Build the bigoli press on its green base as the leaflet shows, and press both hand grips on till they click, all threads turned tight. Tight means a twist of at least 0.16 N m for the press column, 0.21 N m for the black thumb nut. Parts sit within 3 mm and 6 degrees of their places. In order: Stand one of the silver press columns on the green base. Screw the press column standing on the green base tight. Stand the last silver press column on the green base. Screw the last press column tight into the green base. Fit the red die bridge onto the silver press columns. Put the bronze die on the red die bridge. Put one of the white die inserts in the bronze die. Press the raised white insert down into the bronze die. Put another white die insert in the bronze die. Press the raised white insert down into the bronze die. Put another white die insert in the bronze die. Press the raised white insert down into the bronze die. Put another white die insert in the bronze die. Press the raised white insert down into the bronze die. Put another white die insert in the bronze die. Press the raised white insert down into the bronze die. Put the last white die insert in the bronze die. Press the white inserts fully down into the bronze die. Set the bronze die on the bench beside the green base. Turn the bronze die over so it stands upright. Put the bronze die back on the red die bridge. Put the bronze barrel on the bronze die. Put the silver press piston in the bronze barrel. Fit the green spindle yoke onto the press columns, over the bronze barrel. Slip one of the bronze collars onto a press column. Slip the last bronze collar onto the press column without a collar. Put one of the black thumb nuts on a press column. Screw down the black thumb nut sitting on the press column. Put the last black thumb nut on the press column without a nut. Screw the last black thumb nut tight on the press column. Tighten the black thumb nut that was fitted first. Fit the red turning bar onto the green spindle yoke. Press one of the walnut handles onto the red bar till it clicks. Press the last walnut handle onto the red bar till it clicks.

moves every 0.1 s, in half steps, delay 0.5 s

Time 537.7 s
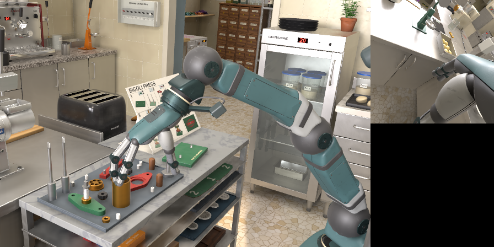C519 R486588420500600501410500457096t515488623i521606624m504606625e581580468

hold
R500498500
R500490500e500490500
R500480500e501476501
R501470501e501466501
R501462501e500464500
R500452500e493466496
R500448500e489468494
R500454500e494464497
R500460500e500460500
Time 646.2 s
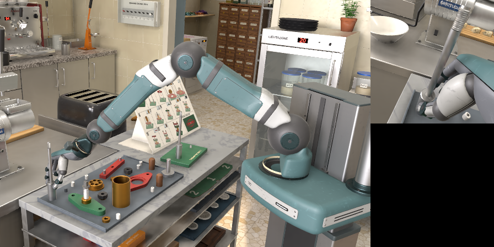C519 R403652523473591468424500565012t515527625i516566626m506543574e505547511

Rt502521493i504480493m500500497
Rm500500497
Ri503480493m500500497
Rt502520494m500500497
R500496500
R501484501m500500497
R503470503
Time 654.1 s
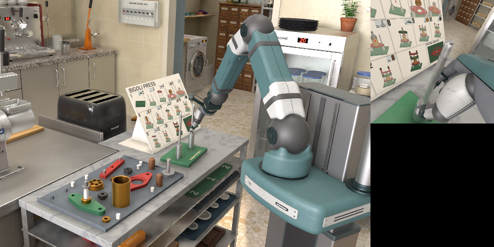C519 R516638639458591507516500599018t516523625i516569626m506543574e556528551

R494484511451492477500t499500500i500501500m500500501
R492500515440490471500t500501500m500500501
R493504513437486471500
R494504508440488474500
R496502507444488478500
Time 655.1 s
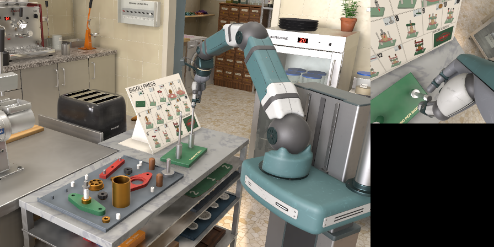C519 R515616640485586451513551585011t515529624i516565625m506543575e554534557

R490500493500390500500
R493500490500388500500
R495498489500388500500
R498498489500390500500
R500500489500390500500
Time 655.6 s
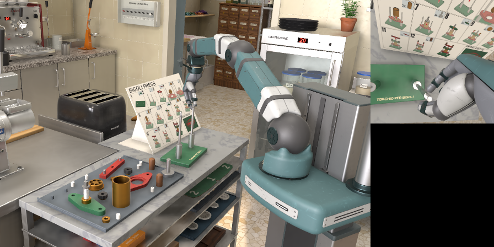C519 R514616639530580448460560569011t515528624i516565625m506543575e548550566

R502500487500390500500
R505498487500390500500
R507498490500390500500
R509500492500390500500
R510500493499390499500
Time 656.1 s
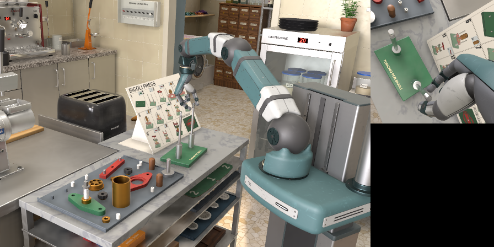C519 R514616639560580500420560500011t515528624i516565625m506543575e544548563

R511498495499392499500t500505500i500496500
R511498498500404500500
R508500500500422500500t500505500i500496500
R506500500500452500500t499500500i500496500
Ri500495500
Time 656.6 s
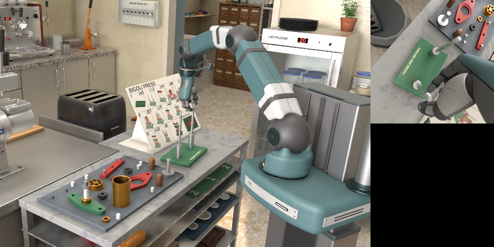C519 R515616638530580552460560431011t515529624i516565625m506543575e546537556

Rt500506499i500496499m500500499
Rt501512497i501492497m500500497
Rt501517495i502487495
Rt501515495m500500497
R499500499500504500500t501516495i502487495m500500497
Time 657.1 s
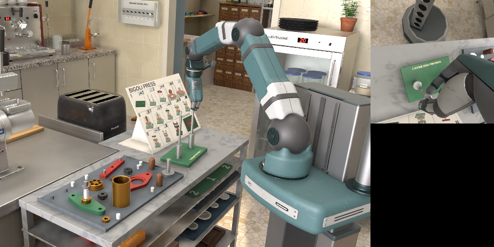C519 R515616638490580560513560421006t515531625i515561626m506543575e550532552

R496500498500528500500t501515495m500500497
R492500500500558500500m500500497
R490500501500586500500m500500497
R487500504501606501500
R487500507503614500500m500500497
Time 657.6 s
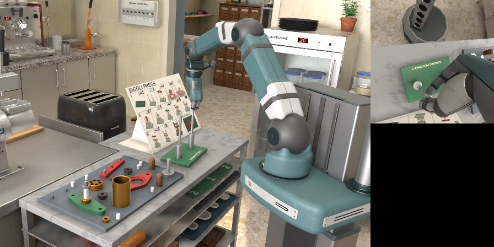C519 R515616638491580559513560421003t516534624i516560625m506544571e550532552

R488500508501616501500
R490500512500616500500t503515495i502487496m500500497
R493500513500614500500
R497500514503616500500
R500500514503616500500m500501498
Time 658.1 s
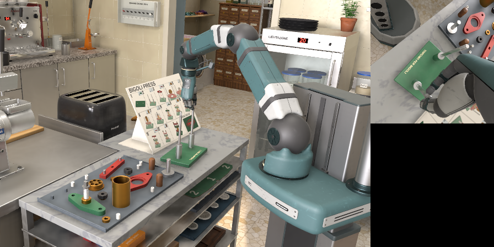C519 R515616638532580551458560432002t514534624i516559625m507544567e547536555

R502500514501614501500
R505502514500616500500
R508500512500616500500
R512500510500616500500
R513500507500616500500
